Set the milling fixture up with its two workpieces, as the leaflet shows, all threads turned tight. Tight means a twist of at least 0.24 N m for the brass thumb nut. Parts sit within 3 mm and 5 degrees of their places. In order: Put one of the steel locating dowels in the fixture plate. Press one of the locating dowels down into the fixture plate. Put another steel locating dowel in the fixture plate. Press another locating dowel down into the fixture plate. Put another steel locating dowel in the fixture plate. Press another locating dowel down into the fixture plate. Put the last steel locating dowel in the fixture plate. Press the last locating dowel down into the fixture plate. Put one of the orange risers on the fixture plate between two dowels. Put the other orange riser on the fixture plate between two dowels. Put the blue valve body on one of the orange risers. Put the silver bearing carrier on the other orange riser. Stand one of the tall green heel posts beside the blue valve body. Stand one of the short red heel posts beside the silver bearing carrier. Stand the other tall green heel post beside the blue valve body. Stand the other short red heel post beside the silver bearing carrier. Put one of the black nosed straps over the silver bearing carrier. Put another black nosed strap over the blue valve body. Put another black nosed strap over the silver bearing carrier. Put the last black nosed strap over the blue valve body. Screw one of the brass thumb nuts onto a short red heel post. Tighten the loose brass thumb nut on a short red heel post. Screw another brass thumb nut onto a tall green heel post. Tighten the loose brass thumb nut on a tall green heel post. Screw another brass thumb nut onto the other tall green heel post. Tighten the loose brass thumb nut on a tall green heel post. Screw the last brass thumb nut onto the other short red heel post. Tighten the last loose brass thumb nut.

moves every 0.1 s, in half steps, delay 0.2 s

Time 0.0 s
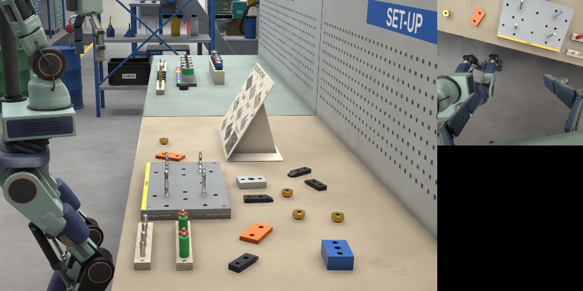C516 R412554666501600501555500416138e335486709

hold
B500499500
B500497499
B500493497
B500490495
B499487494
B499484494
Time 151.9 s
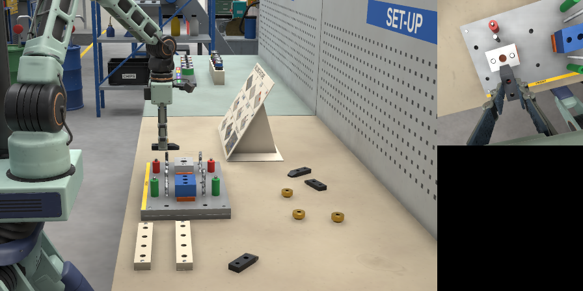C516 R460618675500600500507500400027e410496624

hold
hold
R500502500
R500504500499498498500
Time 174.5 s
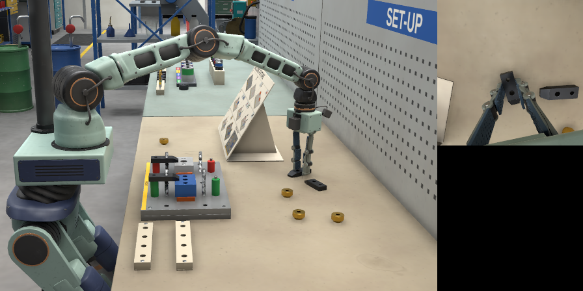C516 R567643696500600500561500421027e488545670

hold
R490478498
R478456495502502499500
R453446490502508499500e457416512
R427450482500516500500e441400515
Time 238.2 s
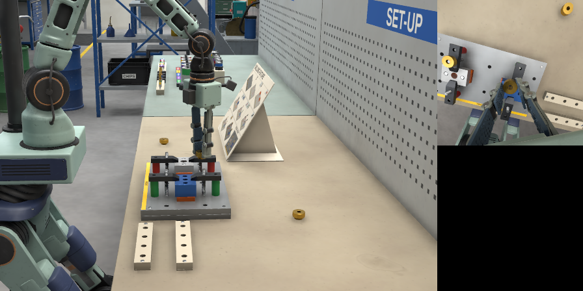C516 R489610633500600501560501420030e421483636

R435516485499484503500
R460522491
R482516495501498502500
hold
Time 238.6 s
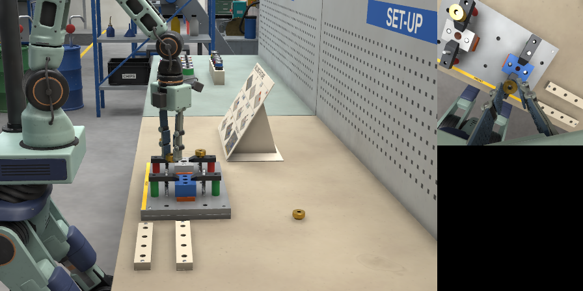C516 R471611629501600501574500433030e407480630

R500500500
hold
hold
R501502497498500501500
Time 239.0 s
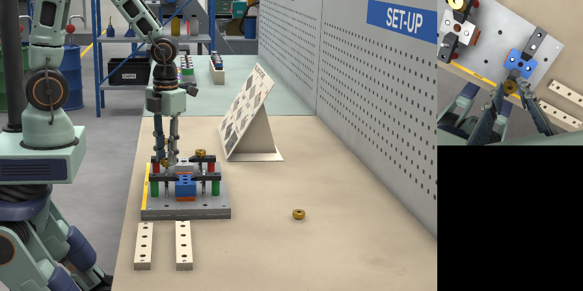C516 R468614628500600501575501434030e408480630

R502508495
R500510496
R499508498
R500508500
R500508500
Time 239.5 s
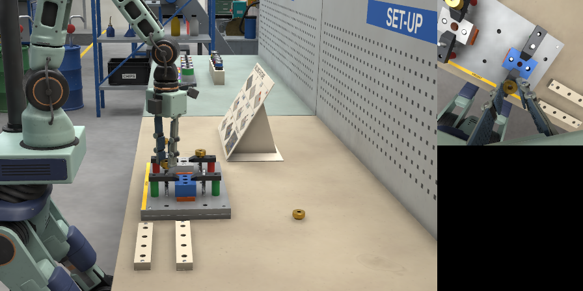C516 R468615628499600501575501434030e409480630

R500508500
R500508500
R500508500
R500508500
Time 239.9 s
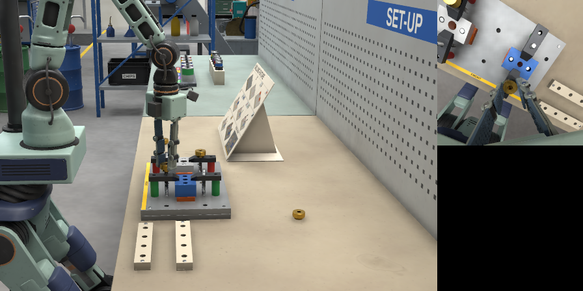C516 R468617628499600500575501434030e411480631

R500506500
R500500500
hold
hold
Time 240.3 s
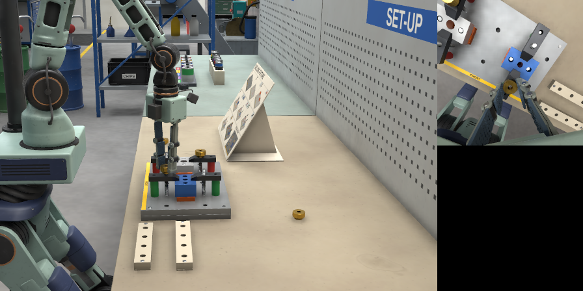C516 R468618628500600500575501434030e412481631

hold
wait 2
R500500500500546500500
R500500500498592501500
R500500500498608501500
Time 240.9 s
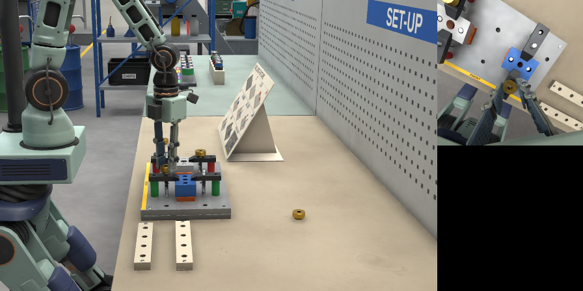C516 R468618628499600501572501431030e412481631

R501500502500610500500
R501500502499612498500
R501500502498610501500
R499500503498610501500
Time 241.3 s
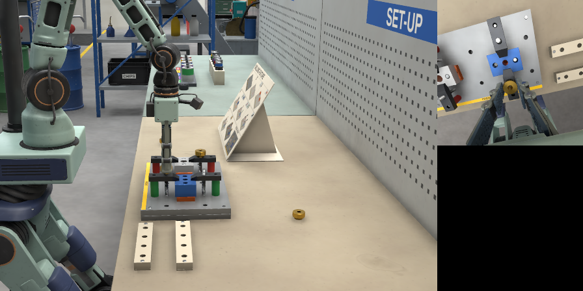C516 R468618627499600501499501400030e412481632

R499500503500610500500
R499500503499612498500
R499500503498612501500
R501500502500610500500e502502519
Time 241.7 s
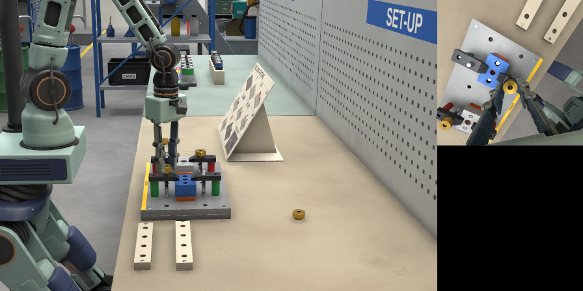C516 R468618627499600500425500433030e412481634

R501500502500612500500
R502500504498612501500
R501500502498610501500
R501500502498608501500
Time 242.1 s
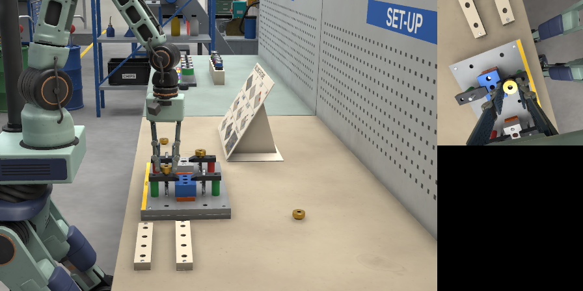C516 R468618627500600500401500512030e412481637

R501500502500608500500
R501500502500610500500
R501500502500612500500
R501500502498612501500
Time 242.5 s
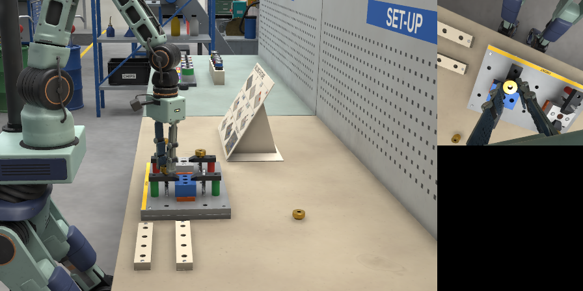C516 R468618627500600500441500581030e412481641

R501500502498604501500e505516556
R501500502500564500500
hold
hold
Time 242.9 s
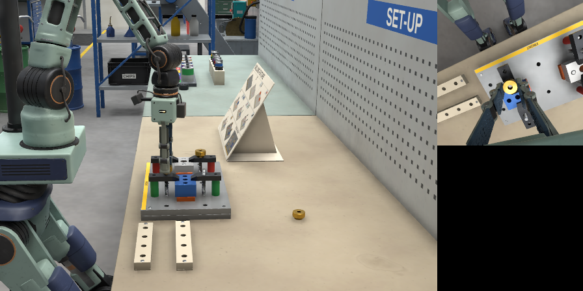C516 R468618627500600500514500599030e413483648

hold
R501500502500488500511e501504511
R501500502500474500500
R501500502500450500500e501498493
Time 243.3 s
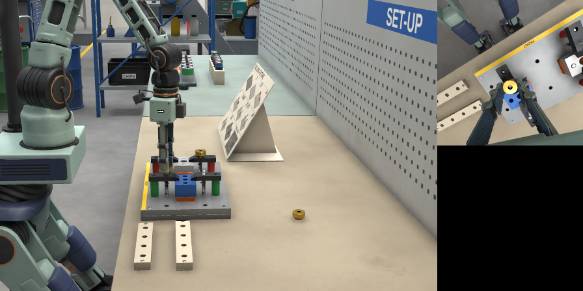C516 R468618627500600500517500598030e413484650

R499500498500426500500
R500500500500408500500
R500500500502396499500
R500500500502392499500
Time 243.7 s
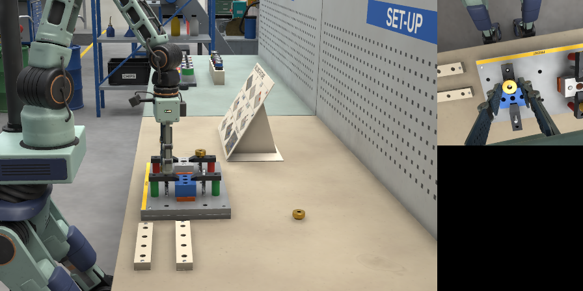C516 R468618628499600500473500596041e413483649

R499500498502390499500
R500500500500392500500
R500500500500390500500
R500500500500390500500
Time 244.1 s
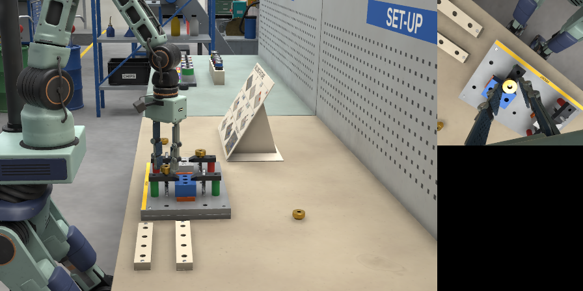C516 R468618628500600500411500546041e412482641

R500500500501392502500
R500500500503392501500
R500500500502390499500
R500500500502392499500
